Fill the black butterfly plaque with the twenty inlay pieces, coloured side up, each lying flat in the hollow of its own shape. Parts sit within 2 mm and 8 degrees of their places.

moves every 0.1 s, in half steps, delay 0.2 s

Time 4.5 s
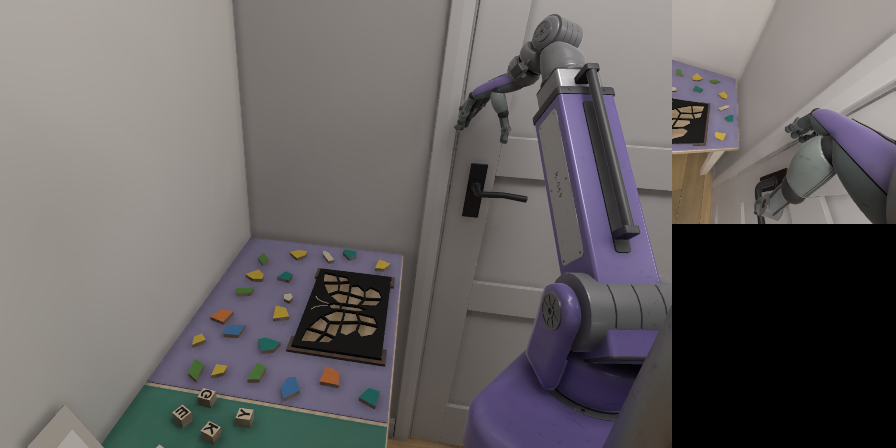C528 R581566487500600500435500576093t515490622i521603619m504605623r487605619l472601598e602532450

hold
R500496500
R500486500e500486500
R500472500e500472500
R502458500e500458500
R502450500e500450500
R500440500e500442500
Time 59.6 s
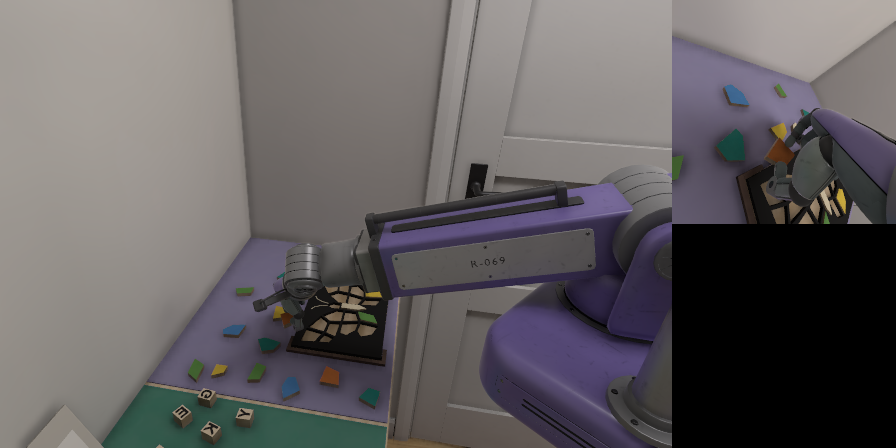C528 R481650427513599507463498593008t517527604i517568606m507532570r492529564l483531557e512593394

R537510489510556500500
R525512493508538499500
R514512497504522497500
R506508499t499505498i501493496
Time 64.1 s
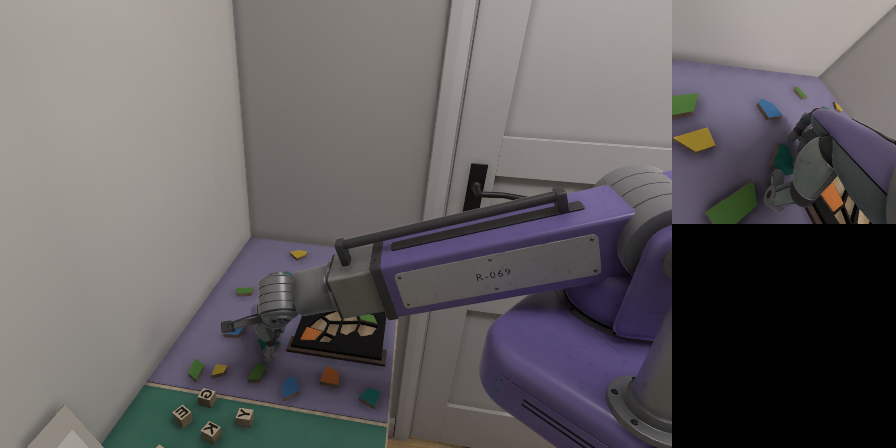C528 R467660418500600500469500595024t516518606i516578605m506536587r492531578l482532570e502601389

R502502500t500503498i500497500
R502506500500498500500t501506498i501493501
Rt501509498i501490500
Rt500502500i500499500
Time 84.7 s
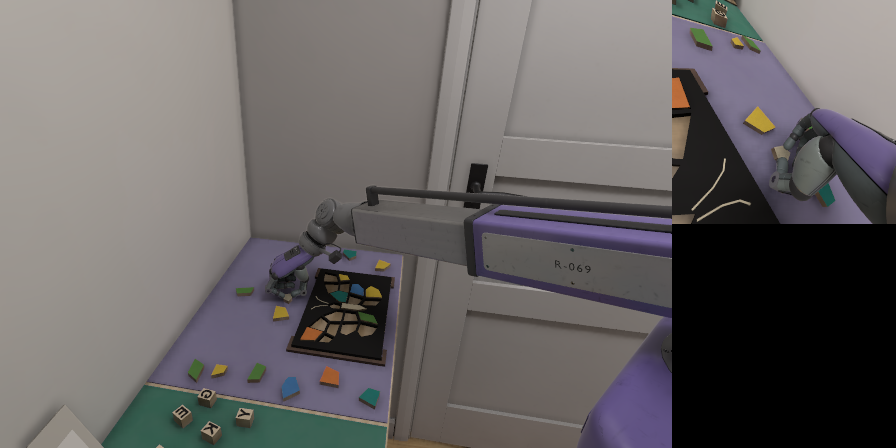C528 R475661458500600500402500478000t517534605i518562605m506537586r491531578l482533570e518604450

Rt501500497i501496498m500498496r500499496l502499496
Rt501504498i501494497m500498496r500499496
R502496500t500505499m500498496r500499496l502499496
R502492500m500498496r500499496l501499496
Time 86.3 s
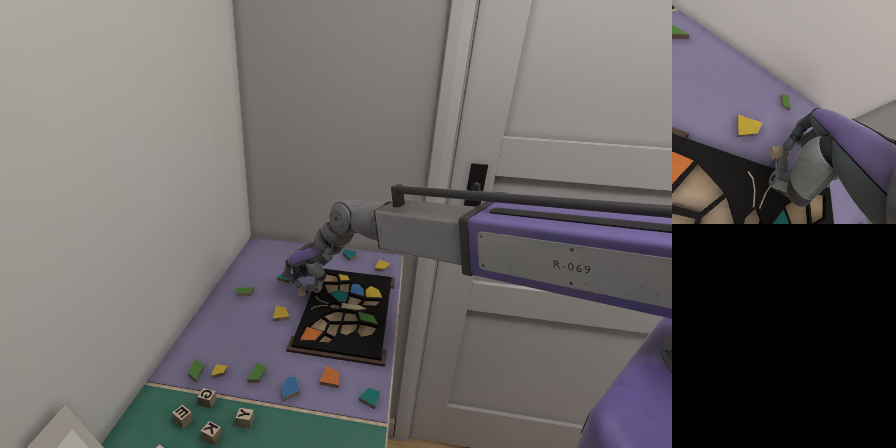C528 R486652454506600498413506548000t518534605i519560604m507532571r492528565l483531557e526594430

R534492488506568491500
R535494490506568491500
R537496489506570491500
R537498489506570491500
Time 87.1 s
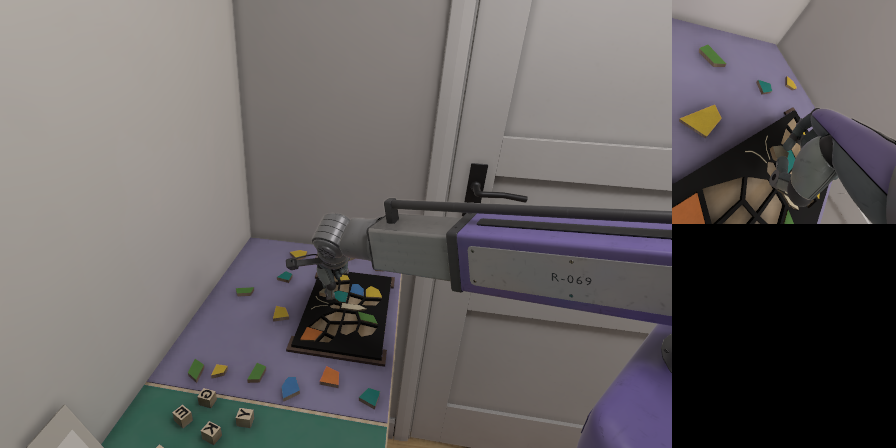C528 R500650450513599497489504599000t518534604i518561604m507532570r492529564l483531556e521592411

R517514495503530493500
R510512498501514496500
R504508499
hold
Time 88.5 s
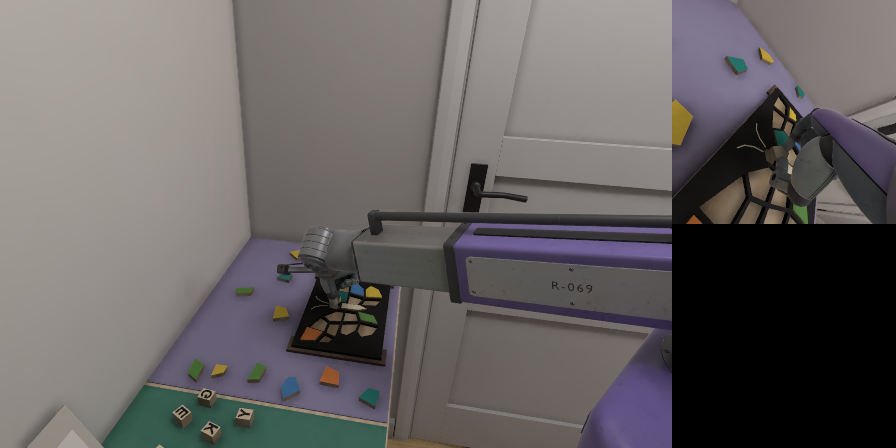C528 R504654448517598497518500598000t518534604i518561604m507532570r492529564l483531556e514597408

R502510500497500494500
R502512500
R500510500500500498500
hold
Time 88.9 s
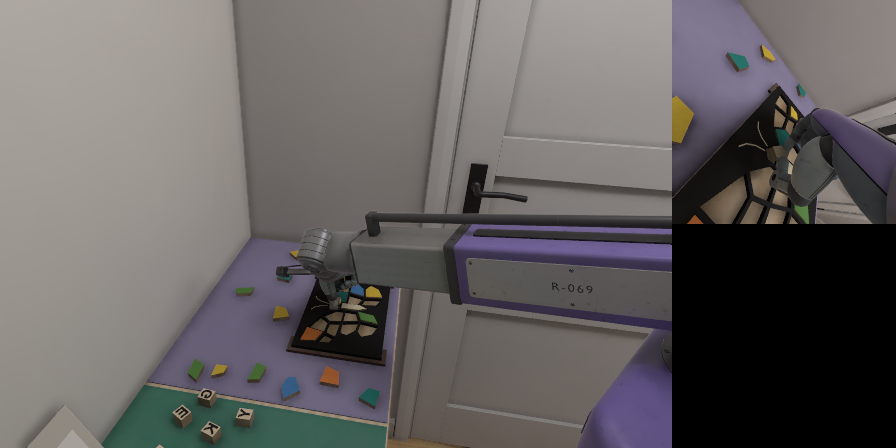C528 R504655448520598496518501598000t518534603i518561604m507532570r492529564l483531556e514598409

R498502502
R498500500503500506500
R500500498506500509500
R504500497505500515500
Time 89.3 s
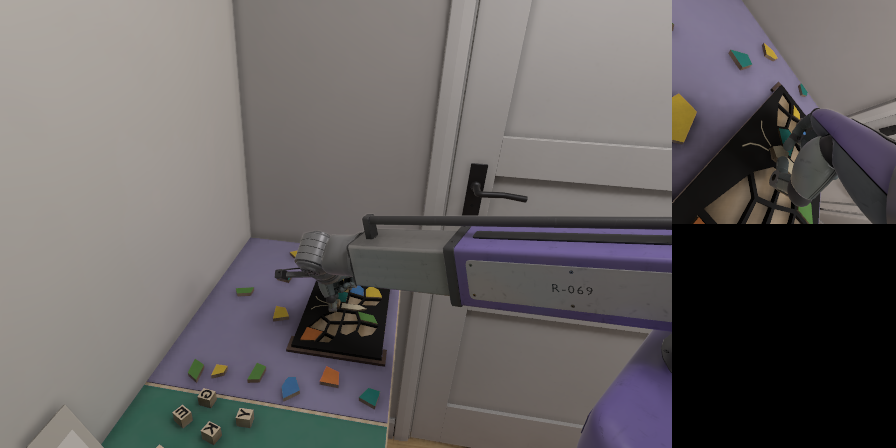C528 R504657448520598496518500598000t518534603i518561604m507532570r492529564l483531556e513599409

R504502499503500518500
R504502499501500514500
hold
hold
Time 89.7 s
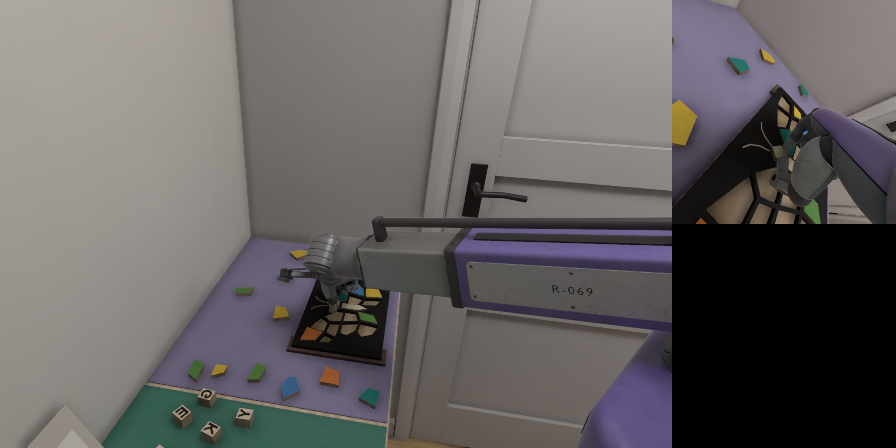C528 R503657448510599499518499598000t517534603i518561604m507532570r492529564l483531556e517600407

R502500500500500502500t499501499i501494497
R504500499501500504500i501498499
R504498499t500499500i500501500r500500501
R502494500r500500501
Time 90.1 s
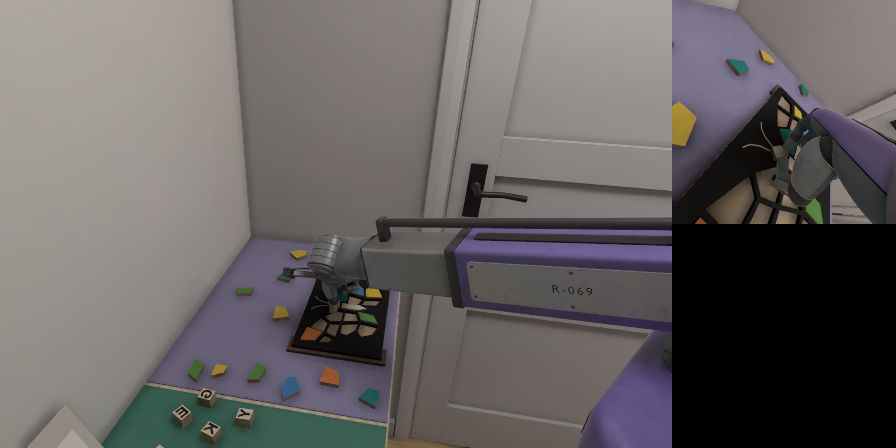C528 R504658448508600499518500598000t517534603i518561604m507532570r492529564l483531556e518600407

R500488502t500498500i499501500r500500499
R500482502t500496501i499504501m500501506r500500503l500500502
R487474505500496500500t500493502i499507501m500501507r499501507l500500508
R467470510500494502500t500493501i499508501m500502512r499501506l500499508
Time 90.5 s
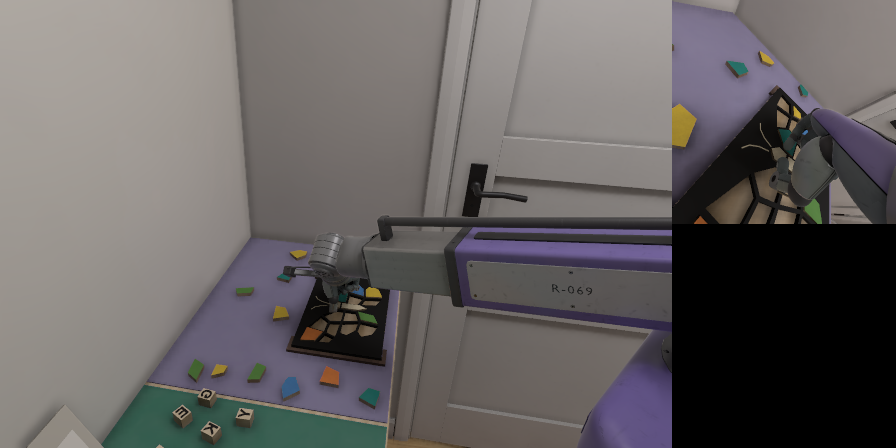C528 R503656448507600499518500598000t517533603i518562604m507532570r492529565l483531557e519599407

R432474519501490504500m500502507l500500506
R400480529499484504500m500503505r500501503
R380490534499480504500m500501503r500501503l500501502
R372498536501480506500m500501503r500501503l500501502
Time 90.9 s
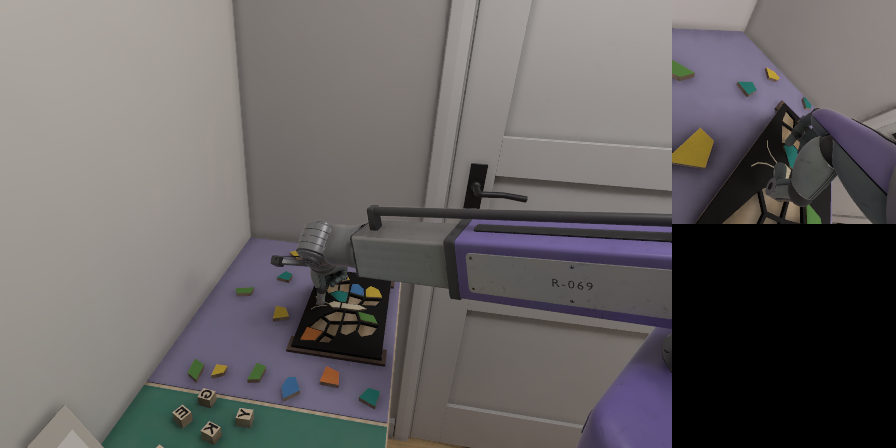C528 R494651451505600499513500599012t517526604i517570606m507535581r492530572l483531564e514595409

R374506535501480506500r500501503l500501502
R376512535501480506500m500501503r500501503l500501502
R384520534501482506500l500501505
R401524528501484506500
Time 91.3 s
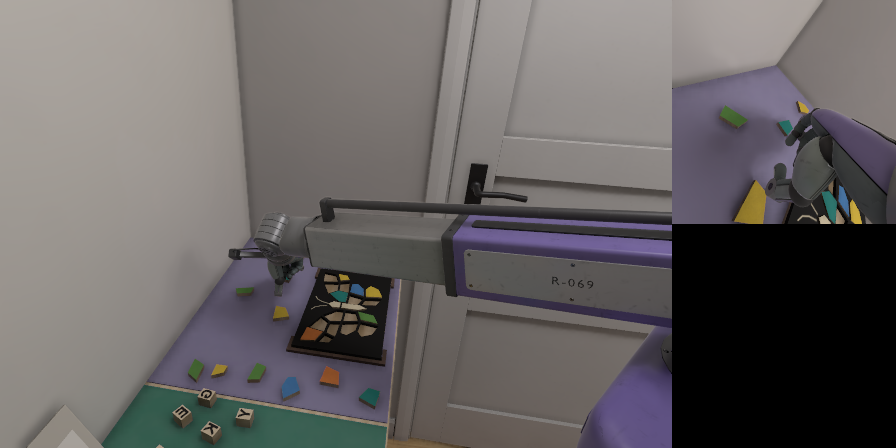C528 R468652458503600499498501600013t517525604i517570606m507536584r492531576l482532566e494595416

R434526518501488504500
R465524510501492504500
R489520504
R498512500
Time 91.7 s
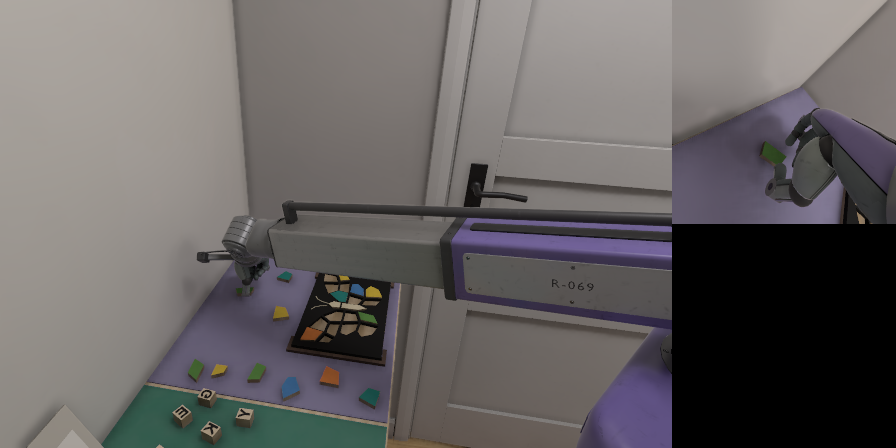C528 R450657462501600500489500599013t517525604i517570606m507536586r492532578l482532570e478600423

R502506500
R504502499
hold
hold
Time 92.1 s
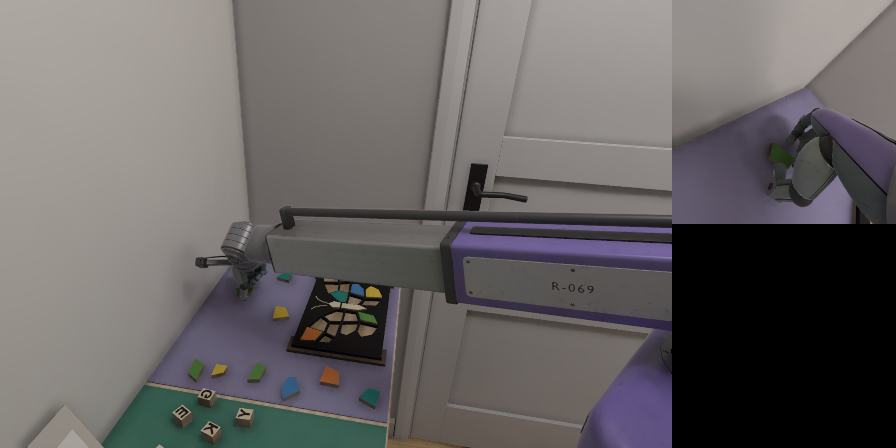C528 R449660463500600500488500599013t517525604i517570606m507536586r492532578l482532570e477603423

hold
R502502500t500504500i500496500
R502506500t500507500i501493499
Rt500510500i501490499
Rt500501499i500498499r500499499
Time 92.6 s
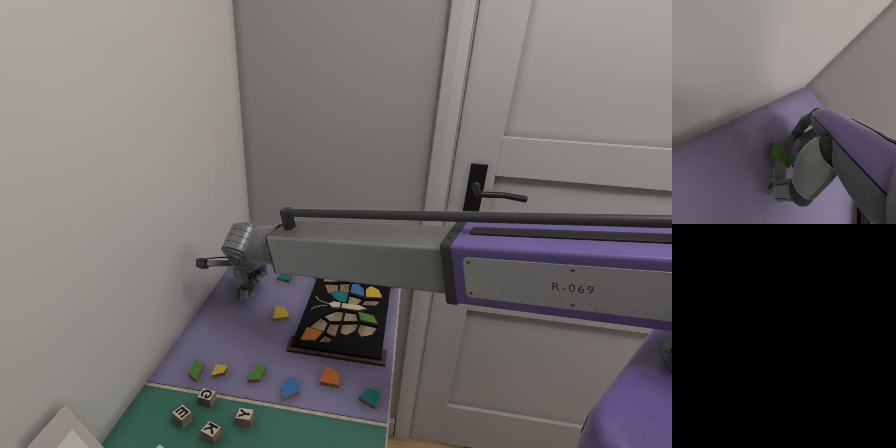C528 R449660463500600500488500599010t517527604i517569606m507536586r492532578l482532570e477603423

Rt501502498i501497498m500499497r500499496l501499498
Rt501502497i501497497m500498496l501499496
Ri501496498m500498496r500499496
Rt500504499i500497499m500498496r500499496l501499496
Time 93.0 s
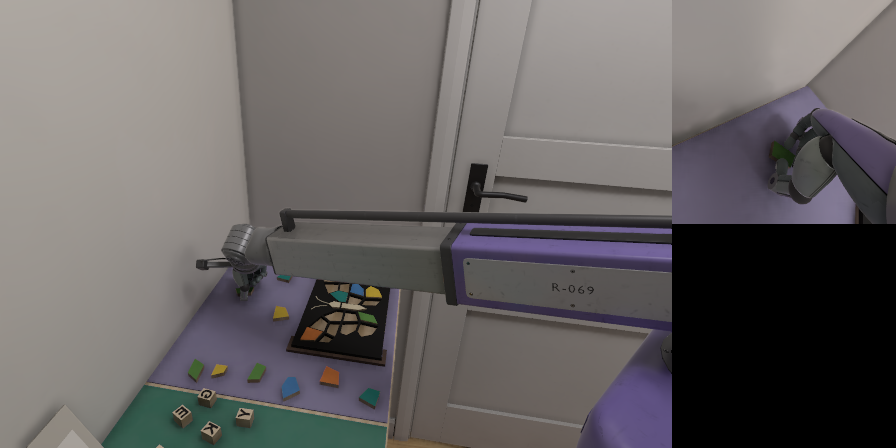C528 R449661463500600500488500599002t518532603i518563604m507536585r492531577l482532569e477604423

Rt500504499i501496499m500498496r500499496l501499496
R502494500t500505498i501495498m500499496r500499496
R502488502t500505498i501494498m500499496r500499496l501500496
R504482499t500505498m500499496r500499496l501500496
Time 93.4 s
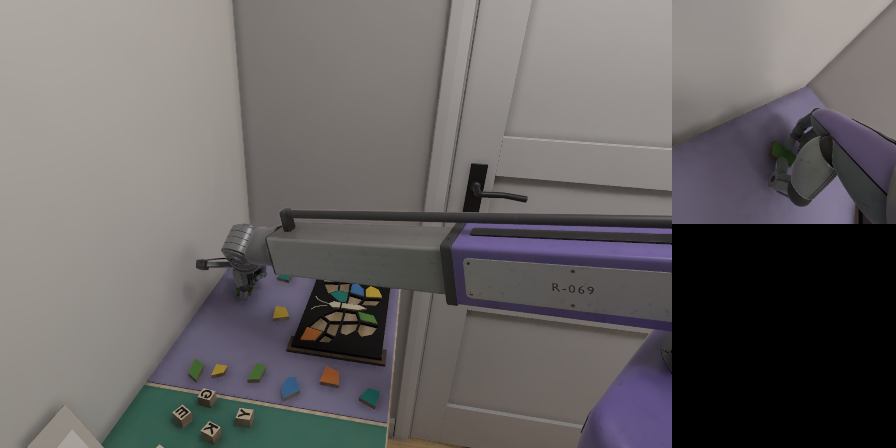C528 R449661462500600500488500599000t518533604i519562604m507533579r492530572l483530563e477604423

R509478494500508500500m500499496r500499496
R520474488500520502500m500499496r500499496l501500497
R536474477501538504500m500499496r500500496
R553474466501556504500
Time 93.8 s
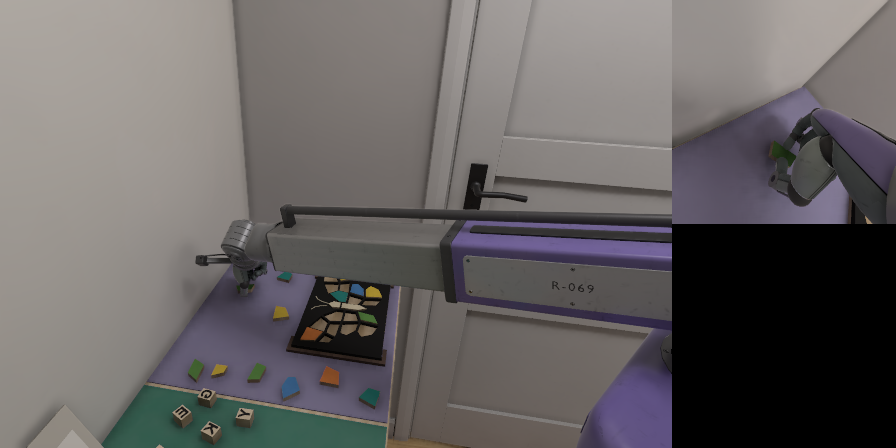C528 R450658462500600500491500600000t518533604i519562605m507532575r492529568l484530559e477602423

R562478460499566504500m500500497r500500497l500501499
R565482457499570504500
R567486457499570504500
R565488457499570504500
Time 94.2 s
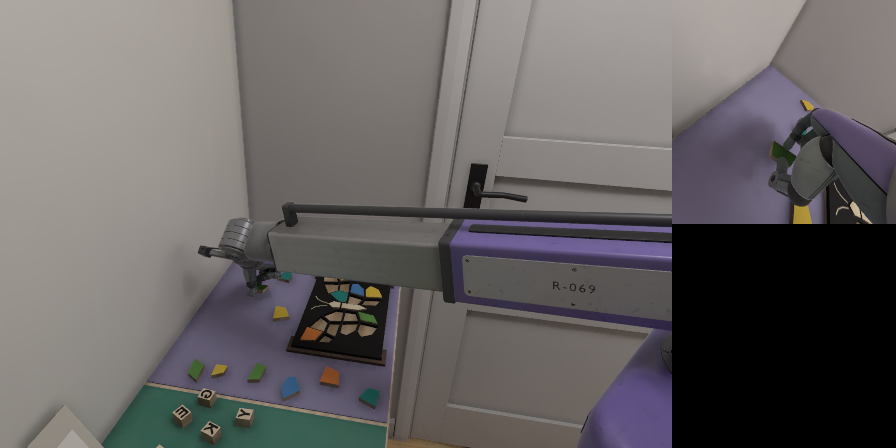C528 R460653456496600501529500596000t518533604i519562605m507532571r492529565l484531557e478598416

R563488458497570505500
R563490458495570505500
R565492457495568505500
R565494457495570505500
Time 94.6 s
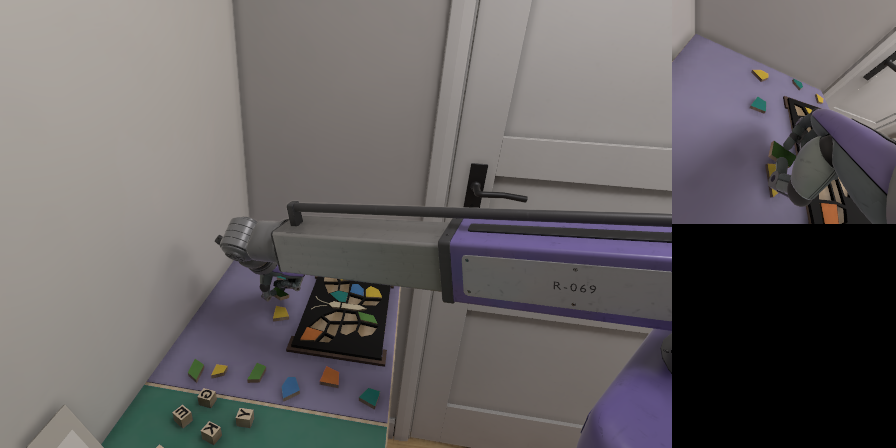C528 R472651447493600502570503571000t518533604i519562605m507532570r492528565l483531556e481595412

R565496457493570505500
R565498457493570505500
R566500459493568505500
R564502460493568505500
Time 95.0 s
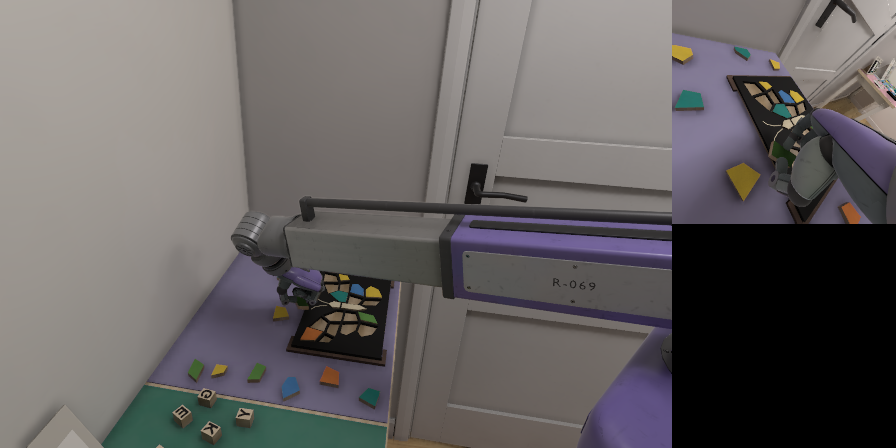C528 R485650439490599503595509530000t518533604i519562605m507532570r492528565l483531556e486593413

R560506461491564506500
R553510466491556506500
R536512477494538503500
R520512488496520501500
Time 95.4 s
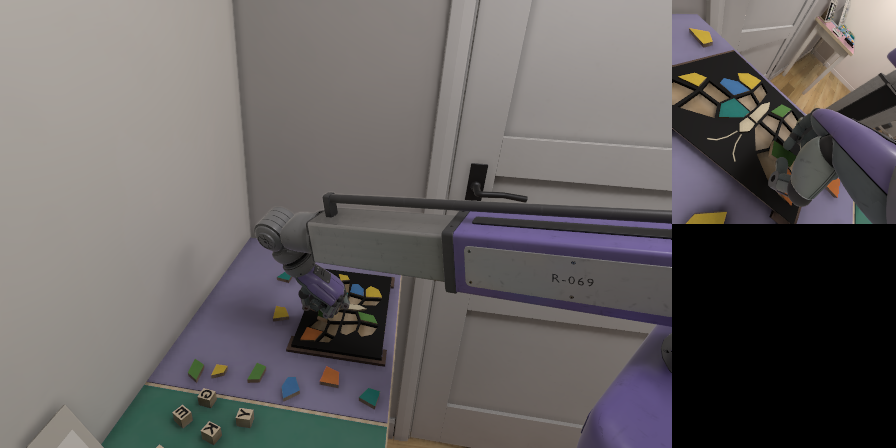C528 R497651431487599504598513485000t518533604i519562605m507532570r492528565l483531556e495593416

R509510496498508500500
hold
R502502500
hold
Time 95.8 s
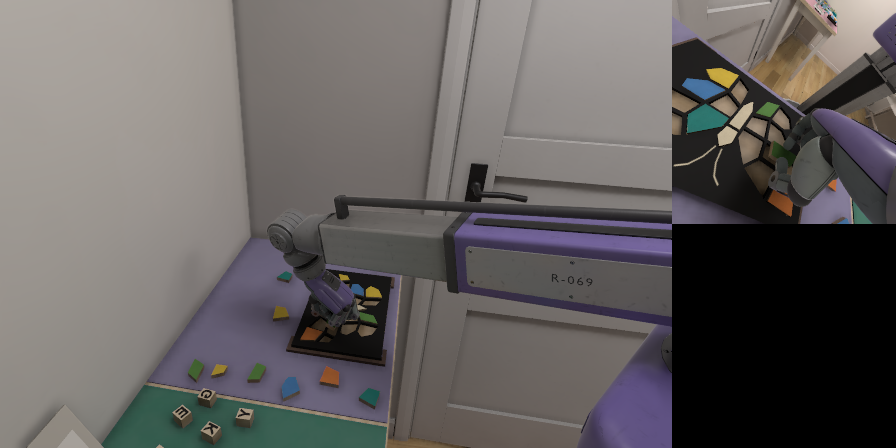C528 R501654429487599504595514472000t518533604i519562605m507532570r492528565l483531556e500594417

hold
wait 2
R502504502494500501500
R502510502492500503500
R502512502492500503500
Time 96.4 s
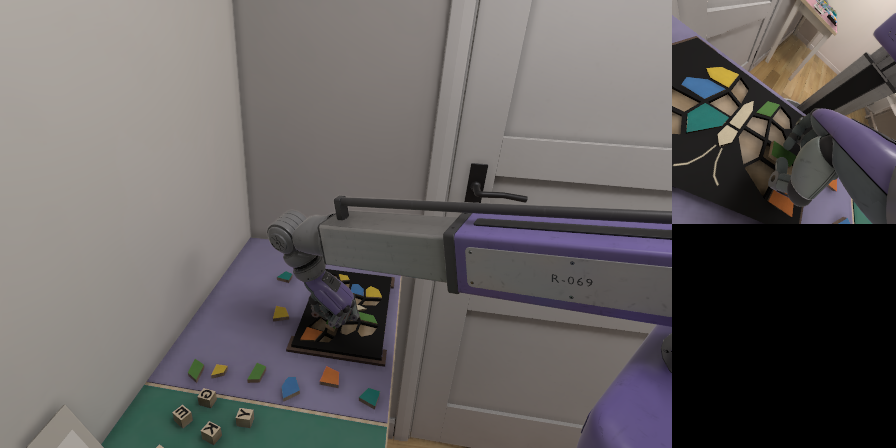C528 R500654429487599504595514472000t518533604i519562605m507532570r492528565l483531556e500595418

R502508500
R505504503
R505500505502500500500
R505498503504500497500
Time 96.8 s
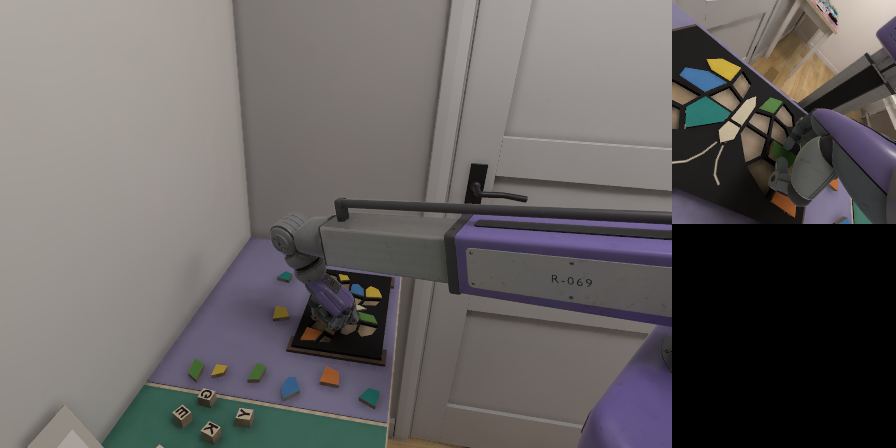C528 R500657429485599500595514471000t518533604i519562605m507532570r492528565l483531556e501597420

R504500501505502495500
R502502500504502487500
R500504500503500483500
R500502500502500487500
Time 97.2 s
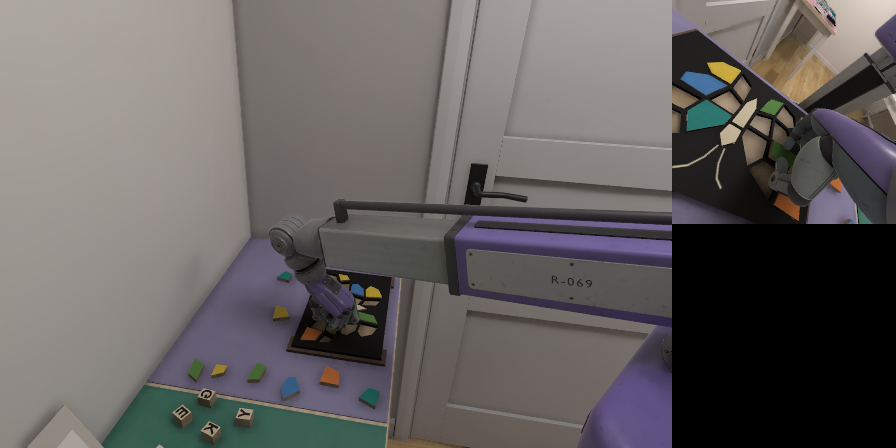C528 R501657430488599502595512471000t518533604i519562605m507532570r492528565l483531556e500597419

R502500500501500494500
hold
hold
R502500500500500498500t500504498i501495498
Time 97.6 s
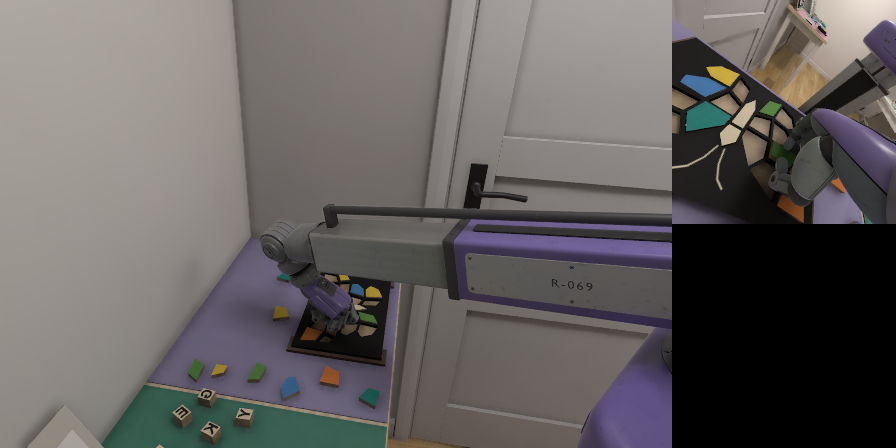C528 R501658429496600503596505471000t518533604i519562605m507532570r492528565l483531556e496600419

Rt500501499i500498499
R502498500500500498500t500499500i500501500r500500501
R502494500r500500501
R502488500t500498500i500501500r500500499
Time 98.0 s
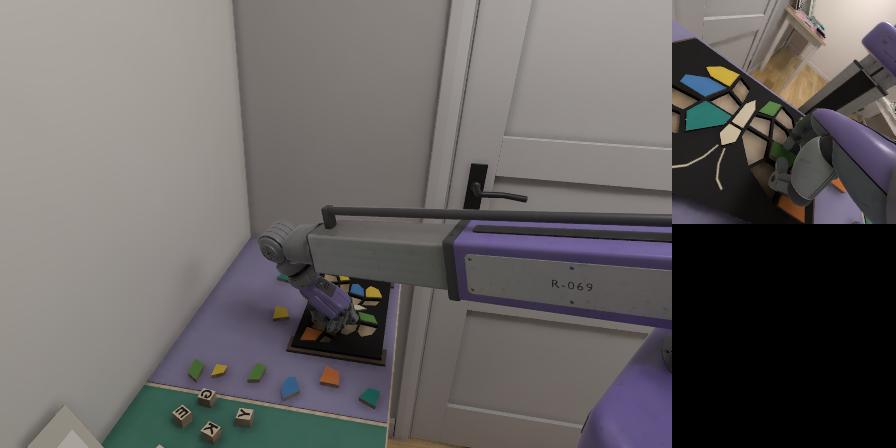C528 R501658429497600503596504471000t518533604i519562605m507532570r492528565l483531556e495600419

R502480498500498500500t500497500i499504500m500501506r500500503l500500502
R495472487500494500500t500494501i499507501m500502510r499501506l499500509
R486468468500486498500t499491501i498509501m500502511l499500506
R468472435500474498500t499492502i499508501m499503509l499501509
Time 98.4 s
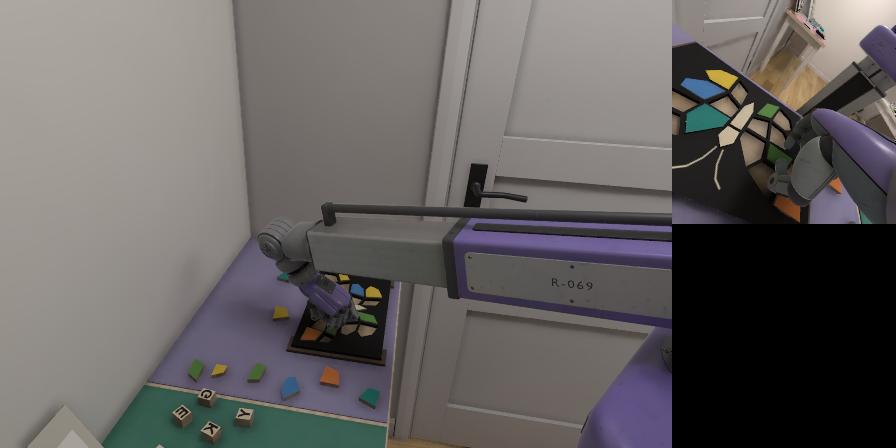C528 R501655429498600503596503472003t518530604i518565605m507532573r492528567l483531558e495599419

R452482403500462498500t499495500i499505500m499503507r500501503l500501505
R444496386498454498500r500501503l500501504
R444506382497452496500r500501503l500501502
R448518392498456498500r500501503l500501502
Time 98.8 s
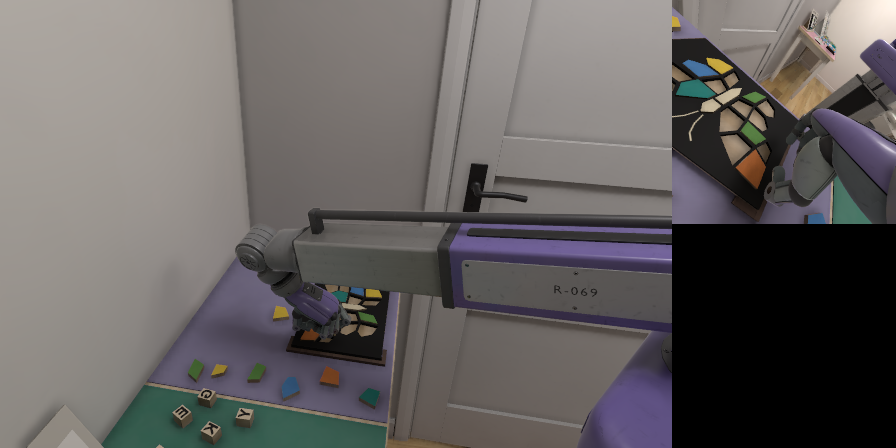C528 R493651414499600503600502492018t517522605i517574606m506536585r492530573l482532566e490595405

R454526405498462498500m500500501r500501503l500501502
R470530434496474501500
R483528464498486500500l501500502
R495520487498494500500
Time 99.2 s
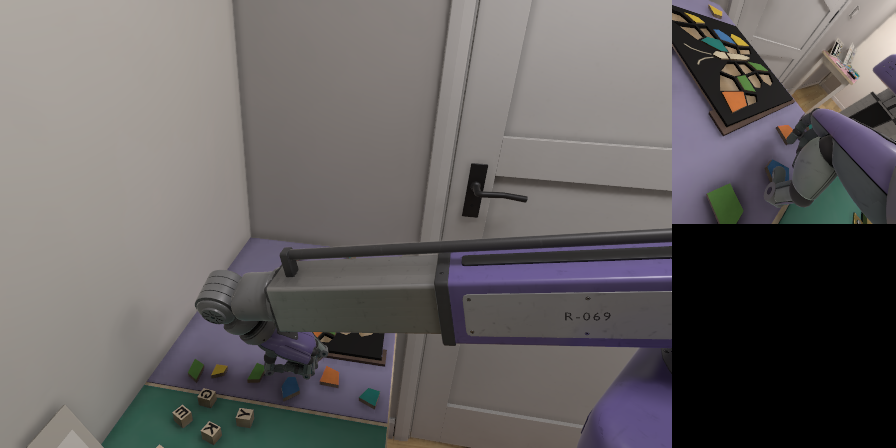C528 R483655393500600501598500521019t517521605i517575606m506536586r492531577l482533569e481598379

R499512496l500500501
R502506500l500500501
R502504502
hold
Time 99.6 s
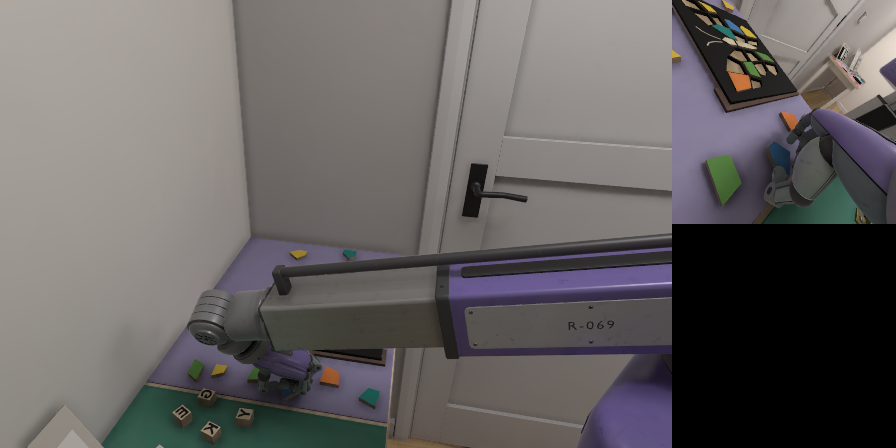C528 R482659390500600500597500526019t517521605i517575606m506536587r492531578l482532570e480602374

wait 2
R502502500t500503499i500496500
R502504500500498500500t501507499i501493500
R502504500t500510499i501490499
Rt501503500i501495500
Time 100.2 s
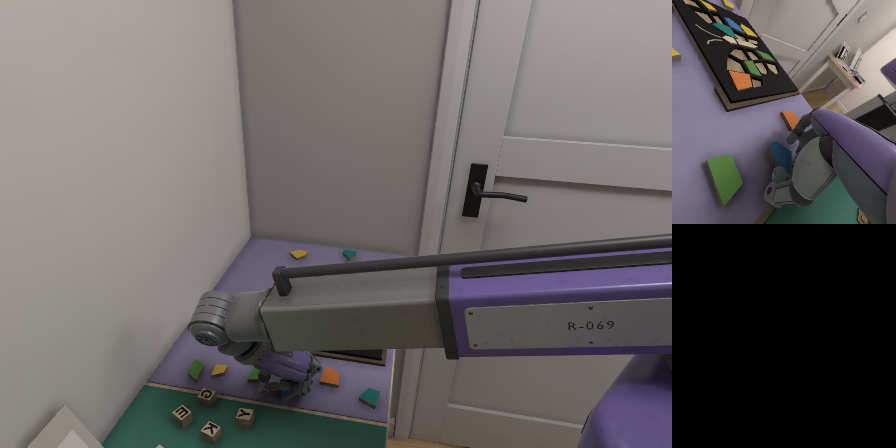C528 R482660390500600500597500525018t517522605i517574606m506536587r492532578l482532570e480603374

Rt500499500
Ri500498499m500500499r500500499
Rt500500499i501496498m500499496r500499496l501499497
Rm500498496l501499496
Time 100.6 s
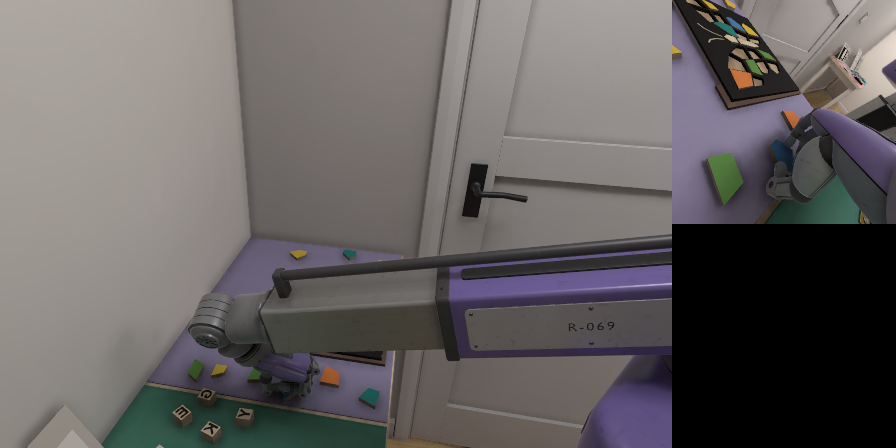C528 R482661390500600500596500526009t518527604i518567606m506536587r492532578l482532570e480603374

R502498502t500503499i501495498m500498496r500499496
R502496502t500504499i500495499m500498496r500499496l501499496
R502488502t500505498i500494498m501499496r500499496l501500496
R502482500500498502500t500505498i501493497m501499496r500499496
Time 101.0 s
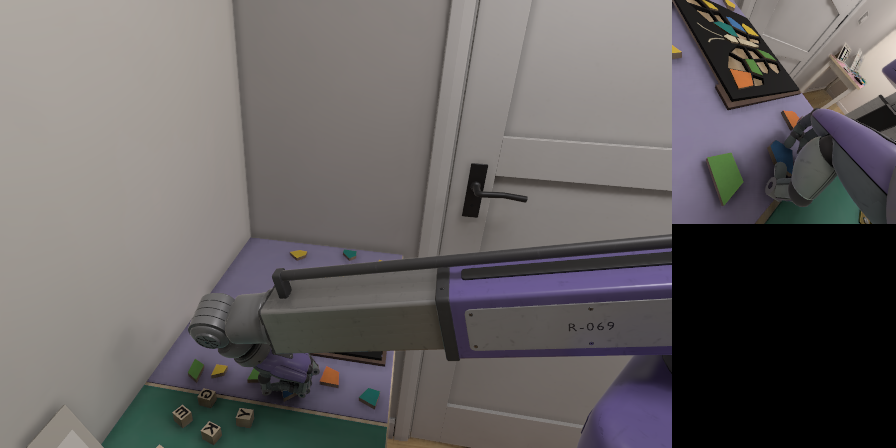C528 R482661390500600500596500526008t518526604i518565604m506534583r492531575l482531567e480603374

R505478505500490500500t500505498m500499496r500499496l501500496
R510478510498480500500m500499496r500499496l501500496
R518476523496460501500i501492496m500499496r500499496
R526478532494442501500m500499496r500499496l501500497
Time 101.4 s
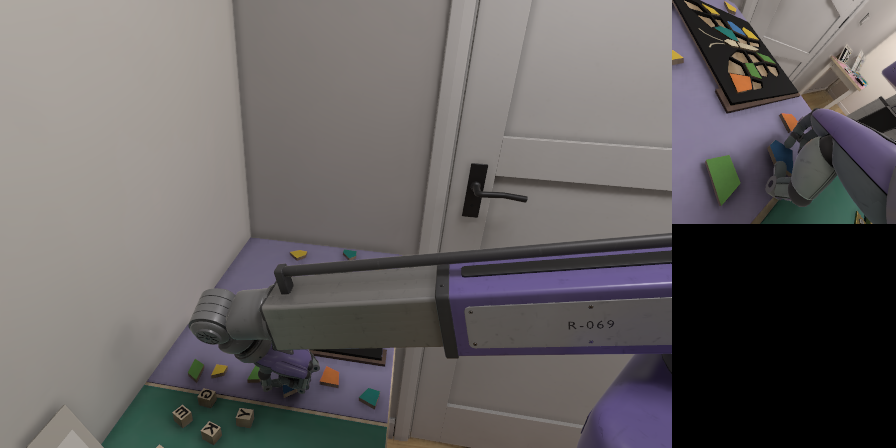C528 R482658391500600500596500529007t518527605i518566605m507533578r492529571l483531562e480601373

R529480537494430499500i501492497m500500496r500500496
R530484539496428501500
R530486539496426501500
R532488539494426503500t499505497m500500498r499500497
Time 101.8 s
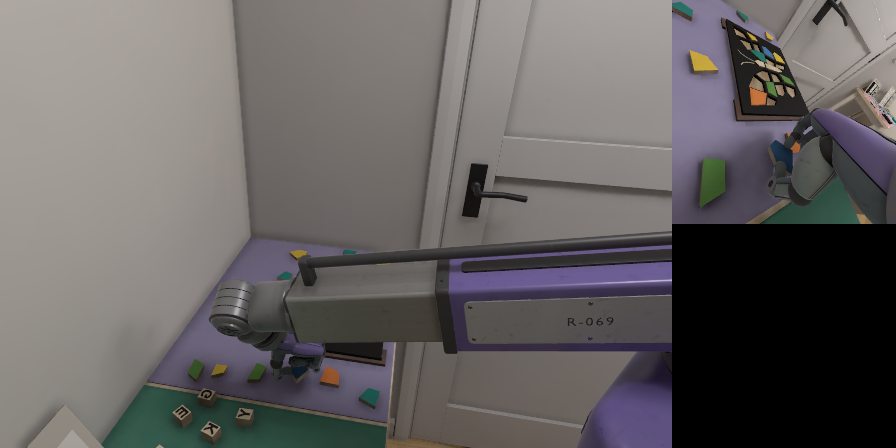C528 R486654396501600496579502561006t518527605i518566605m507532573r492528566l484531558e490597372

R532490539492426503500
R532492541493428505500
R530492541493426505500
R530492541493426507500
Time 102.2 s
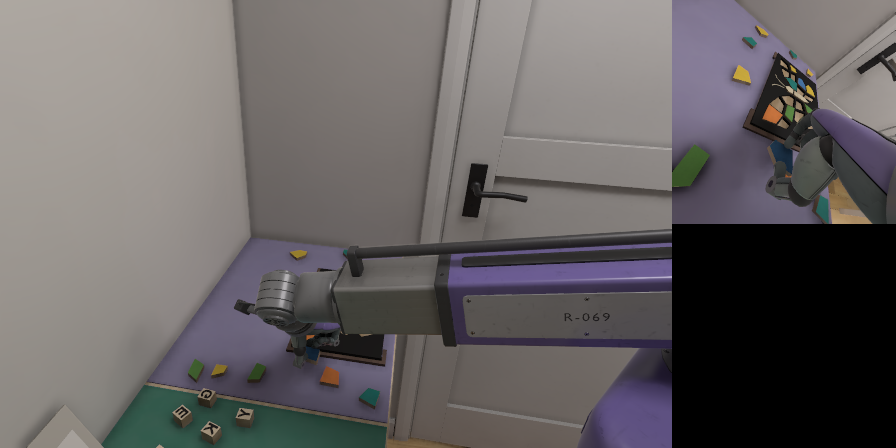C528 R492652404502600492540506592006t518527605i518566606m507532570r492528565l483531557e506593374

R530494539493428507500
R532494539494428509500
R532496541492428510500
R532496541492428510500
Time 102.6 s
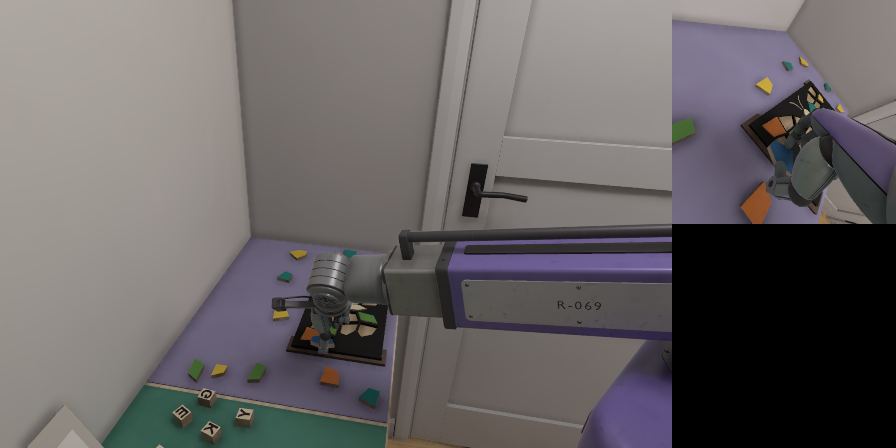C528 R497651412504599488490513599006t518527605i518566606m507532570r492528564l483531557e524591381

R530498541492428510500
R530500541492428512500
R530502541490428512500
R530502541490428514500
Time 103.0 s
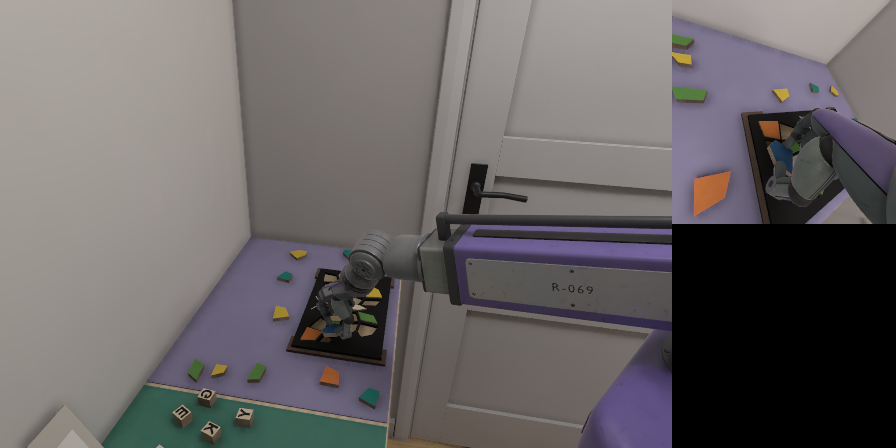C528 R503650420506599484442516580006t518527605i518566606m507532570r492528564l483531557e539589394

R527506538490434514500
R524510532492444512500
R516512521495460507500
R510512510497478505500
